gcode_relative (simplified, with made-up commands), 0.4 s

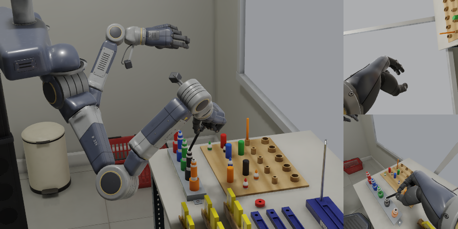R 433 -325 202, -10 47 -88, 97 25 3, 0, tips 15 37 124, 16 54 126, 7 45 63, -11 42 56, -22 42 51. L 576 89 323, 88 25 -41, -40 85 -34, 33, tips 15 -22 124, 24 -71 125, 6 -71 125, -10 -40 66, -21 -39 59. Base. Camera -236 -1629 905, 37 83 -41, 91 -42 -4

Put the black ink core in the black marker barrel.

T1 G91 G1 X-2.5 Y10.0 Z3.7 A-5.3 B-1.6 C0.1 S0.0
T2 G91 G1 X0.0 Y0.0 Z0.0 A0.0 B0.0 C0.0 S33.1
